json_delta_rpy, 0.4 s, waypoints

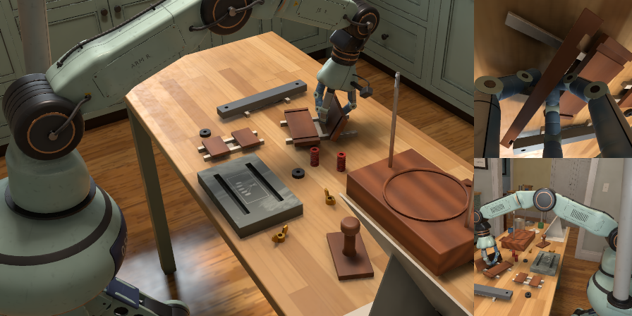R 520 277 34, -27 -1 -96, -96 -2 27, 10, tips 0 -24 146, 7 3 145, -7 3 145. Base. Camera 284 -915 779, 1 82 -57, 99 -7 -8

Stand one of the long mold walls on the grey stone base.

{"arm": {"position": {"x": -1.1, "y": 0.2, "z": 20.2}, "rotation": {"roll": 0.5, "pitch": -9.2, "yaw": -0.1}, "thumb": {"thumb_x": 0.0, "thumb_y": -0.4, "thumb_z": 0.0}, "index": {"index_x": -1.1, "index_y": -0.1, "index_z": -0.1}, "middle": {"middle_x": 1.7, "middle_y": -0.3, "middle_z": -0.7}}, "base": {"forward": 0.0, "left": -0.1, "turn_left": 0.0}}
